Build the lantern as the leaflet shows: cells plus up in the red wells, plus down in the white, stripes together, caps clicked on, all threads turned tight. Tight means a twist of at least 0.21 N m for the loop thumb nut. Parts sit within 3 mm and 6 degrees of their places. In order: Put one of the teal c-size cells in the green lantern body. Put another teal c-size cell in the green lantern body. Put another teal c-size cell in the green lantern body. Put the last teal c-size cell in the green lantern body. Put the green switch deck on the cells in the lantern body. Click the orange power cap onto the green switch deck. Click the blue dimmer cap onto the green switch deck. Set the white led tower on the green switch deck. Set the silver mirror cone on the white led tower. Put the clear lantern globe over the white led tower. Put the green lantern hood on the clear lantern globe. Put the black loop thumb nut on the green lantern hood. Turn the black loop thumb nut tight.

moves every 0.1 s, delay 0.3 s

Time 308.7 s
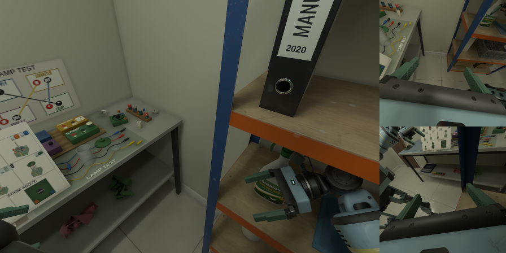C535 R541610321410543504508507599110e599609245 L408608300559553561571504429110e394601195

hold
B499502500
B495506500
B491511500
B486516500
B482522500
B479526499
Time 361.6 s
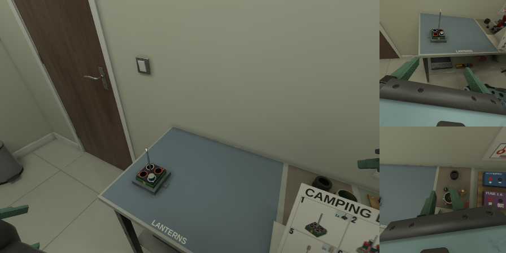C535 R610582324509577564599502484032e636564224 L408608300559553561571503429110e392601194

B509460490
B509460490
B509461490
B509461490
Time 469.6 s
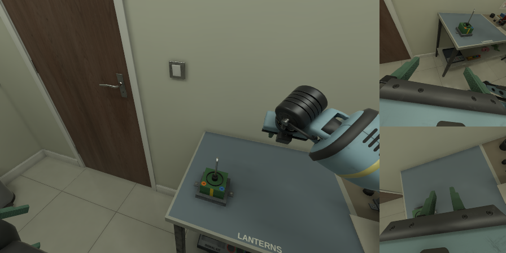C535 R570587360524579556592500460034e603568272 L408608301559553561571503429110e394601195

B504486500
B505484500
B506482500
B506480499
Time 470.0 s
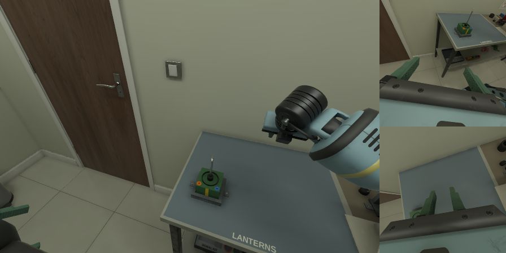C535 R570587360524579556592500460034e603568272 L408608300559553561571504429110e394601195

B507478499
B507476500
B508475500
B508473500
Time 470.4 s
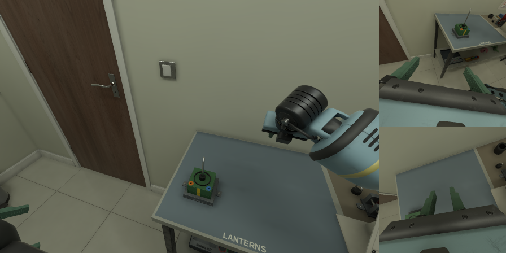C535 R570587360524579556592500460034e603568271 L408608300559553561571503429110e394601195

B509472500
B509470500
B509469499
B510468499
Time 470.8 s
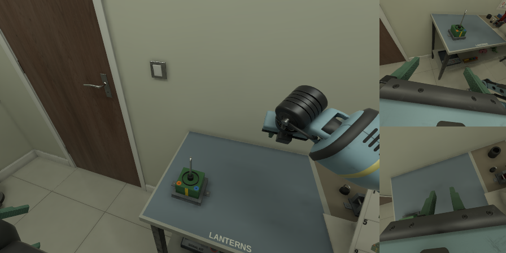C535 R570587360524579556592500460034e603568272 L408608301559553561571503429110e394601195

B510467500
B511465500
B511464500
B511463500
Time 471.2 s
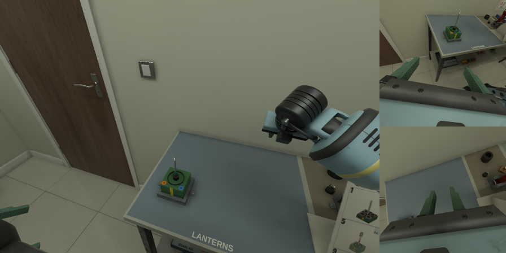C535 R570587360524579556592500460034e603568272 L408608301559553561571504429110e394601195

B511463499
B512462499
B512461500
B512461500
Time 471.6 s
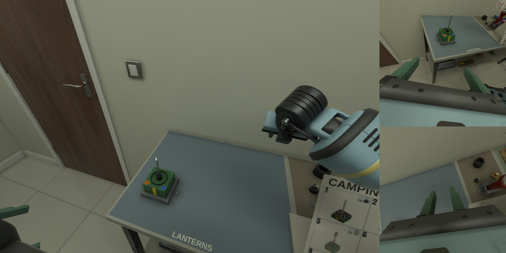C535 R570587360524579556592500460034e603568272 L408608300559553561571504429110e394601195

B512460499
B512460499
B512460500
B512460500
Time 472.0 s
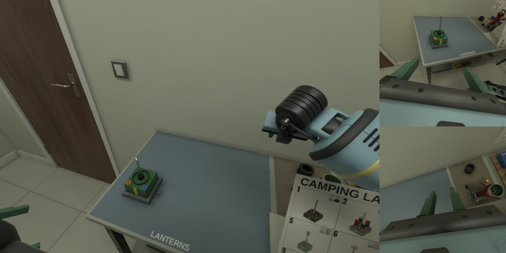C535 R570587360524579556592500460034e603568272 L408608301559553561571504429110e394601195

B512460500
B513460500
B512461499
B512461499
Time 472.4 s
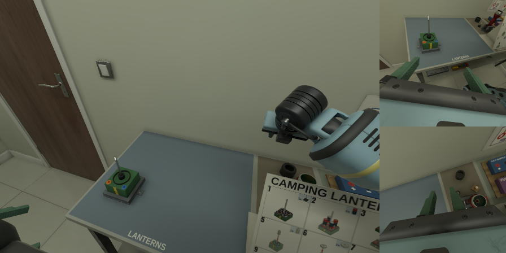C535 R570587360524579556592500460034e603568272 L408608301559553561571504429110e394601195

B512462500
B512462500
B511463500
B511463499
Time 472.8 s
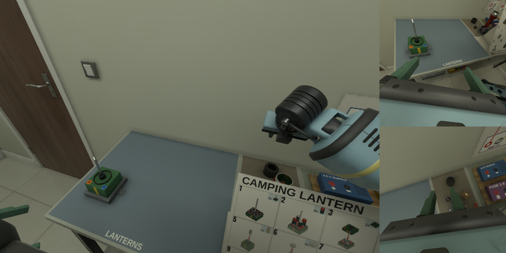C535 R570587360524579556592500460034e603568272 L408608300559553561571504429110e394601195

B511464499
B511465500
B510467500
B510468500
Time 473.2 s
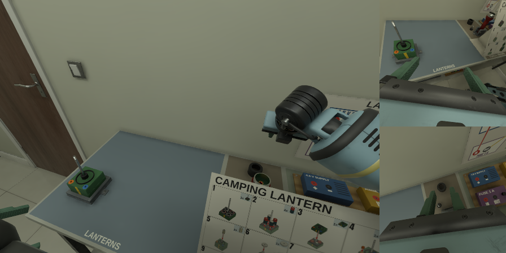C535 R570587360524579556592500460034e603568272 L408608301559553561571504429110e394601195

B509469500
B509470500
B509472499
R500500500 B508474499
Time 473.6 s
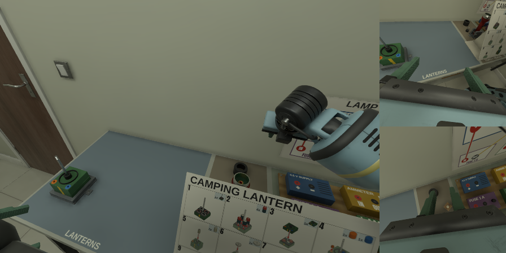C535 R570587360524579556592500460034e603568272 L408608300559553561571504429110e394601195

B507475500
B507477500
B507479500
B506480500
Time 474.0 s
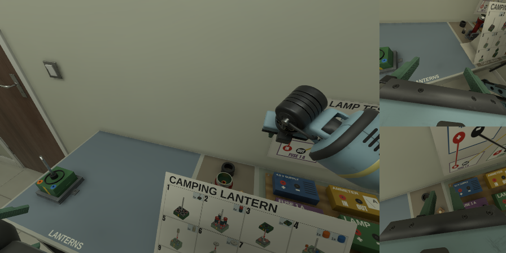C535 R570587360524579556592500460034e603568272 L408608300559553561571504429110e394601195

B505482500
B505484500
B505486500
B504488500
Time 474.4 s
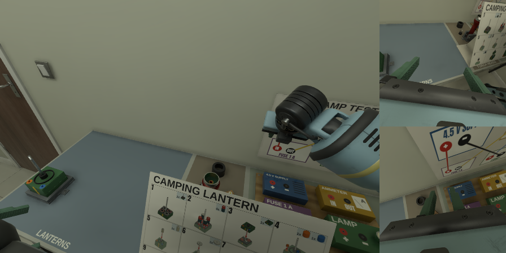C535 R570587360524579556592500461034e603568271 L408608300559553561571504429110e394601195

B503490499
B502492499
B502494500
B501496501
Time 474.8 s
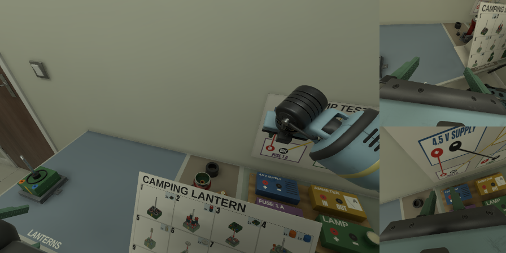C535 R570587360524579556592500460034e603568272 L408608300559553561571504429110e394601195

hold
hold
hold
R512505494500500500504
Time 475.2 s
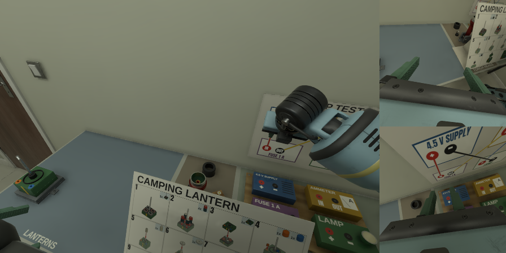C535 R570587360524579556592500460034e603568272 L408608301559553561571504429110e394601195

R526512488500501500500
R540519481500502500500
R548522477500502500500
R552524475500502500500
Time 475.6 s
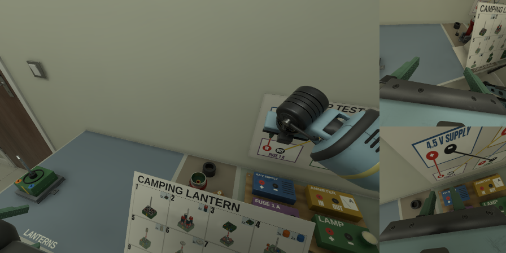C535 R572588359524579556592500460038e605568270 L408608301559553561571503429110e394601195

R552524475500502500500
R553524474500502500500
R553524474500502500500
R553524474500502500500
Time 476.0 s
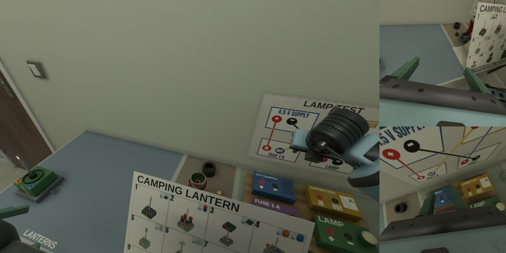C535 R592597350526579555591500458038e618573256 L408608301559553561571504429110e394601195

R552524475500502500500
R553524475500502500500
R553524475500502500500
R553524474500502500500
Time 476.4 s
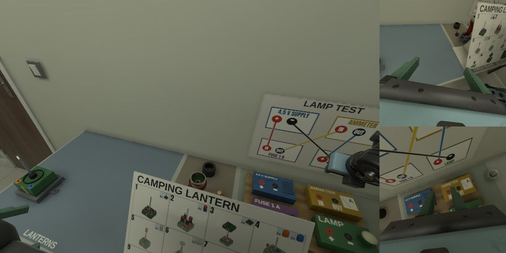C535 R615608339528579555589500455038e629576238 L408608301559553561571504429110e394601195

R553524474500502500500e510492470
R552524474500502500500
R552524474500503500500
R553524474
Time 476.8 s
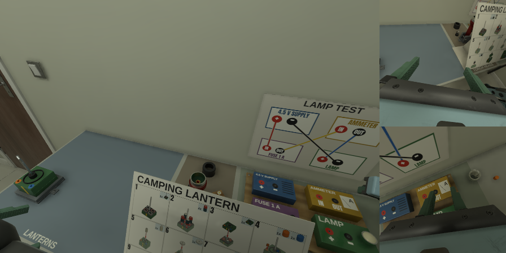C535 R638619328529579554588500452038e636575222 L408608301559553561571504429110e394601195

R553524474500502500500
R551523475500502500500
R547521477500502500500
R537516482
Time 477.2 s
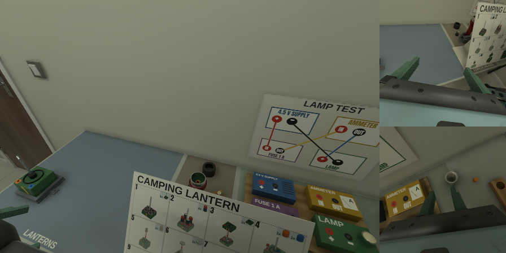C535 R662629317531579553586500449038e638573211 L408608300559553561571504429110e394601195

R524511488500501499500
R511506494
R503502498
hold
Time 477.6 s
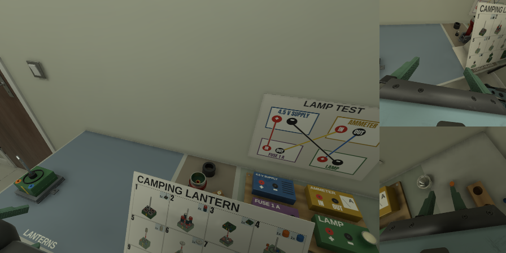C535 R682639307532579552585501447038e638573209 L408608300559553561571504429110e394601195

hold
R506507506
R512515511
R514521514
R514521513
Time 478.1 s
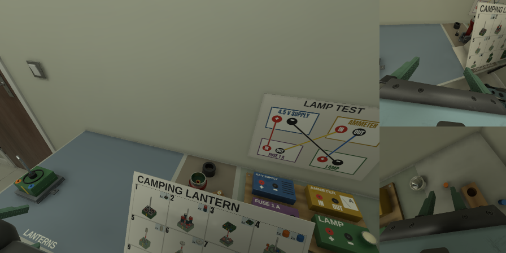C535 R685640305533579552584500447038e638574209 L408608300559553561571504429110e394601195

R509519509500501500500
R505515505
R502508502500500500500
hold
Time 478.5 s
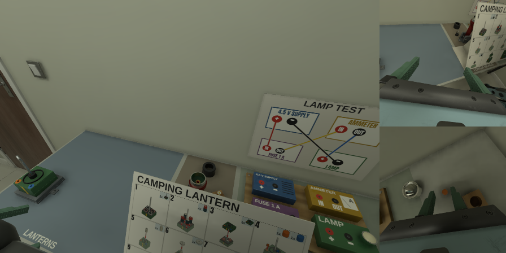C535 R690648311533579552585500447038e634580220 L408608300559553561571504429110e394601195

hold
R500501500500500500470
hold
R500500500
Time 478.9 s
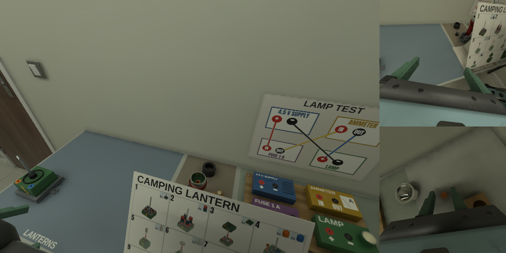C535 R692652312533579552584500446038e632582224 L408608300559553561571504429110e394601195

hold
hold
hold
R498489501
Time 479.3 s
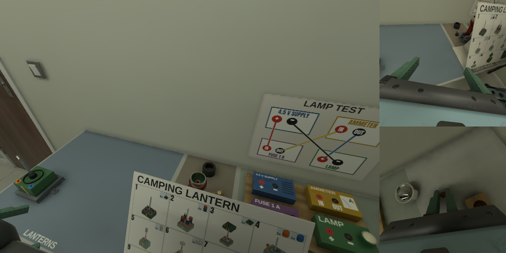C535 R692652312533579552584500446014e632582224 L408608300559553561571504429110e394601195

R494477502500499500500
R480470507500497500500
R464469512500495500500
R456468516500494500500e508484487
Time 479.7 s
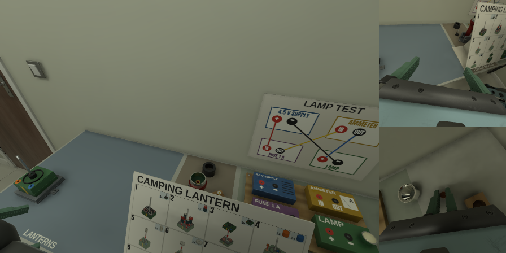C535 R691649312533579552584500446014e633582223 L408608300559553561571504429110e394601195

R454468516500494501500e506485492
R453468516500494501500
R454469516500494501500
R454468517500493500500
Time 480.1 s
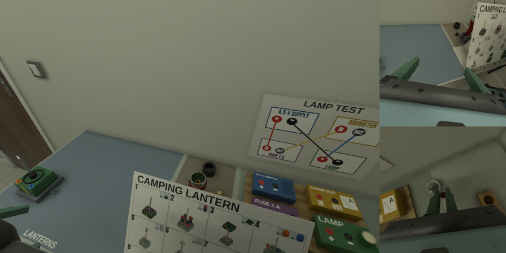C535 R676635318529579554588500453014e637575216 L408608301559553561571504429110e394601195

R454467516500493500500
R453467516500494501500
R454468516500494501500
R454468516500493500500
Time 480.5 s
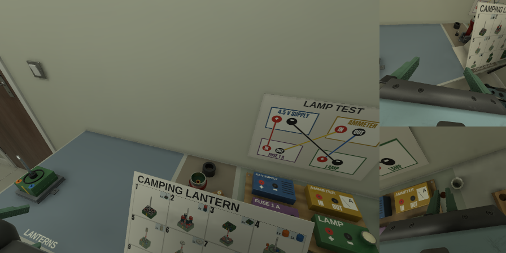C535 R655621324524579557592500462014e638571216 L408608301559553561571504429110e394601195

R455468516500493500500
R456470515499494500500e496494523
R459472514500495500500e496493523
R469479511500496500500
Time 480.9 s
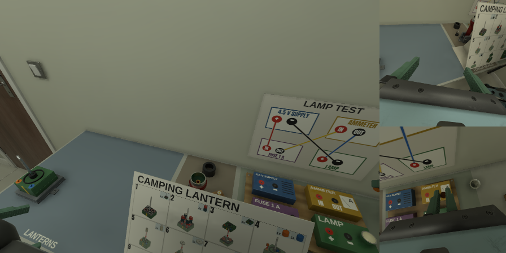C535 R635607331518579559596500471014e637570221 L408608301559553561571504429110e394601195

R480486507500497501500
R490492503
hold
hold
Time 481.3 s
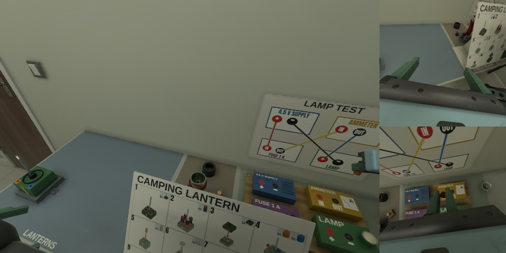C535 R619595336514579560597500478014e636567230 L408608300559553561571503429110e394600195

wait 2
B500502501
B499505503
B499508505
B498511506
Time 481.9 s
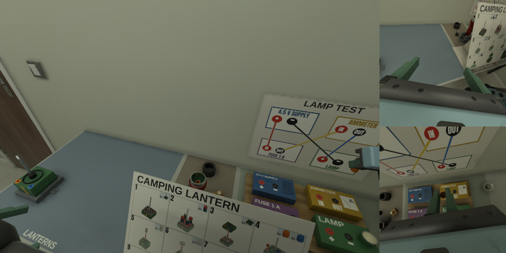C535 R617594336513579560598501478014e635567231 L408608300559553561571504429110e394601195

B498513507
B498515509
B497518511
B497520512
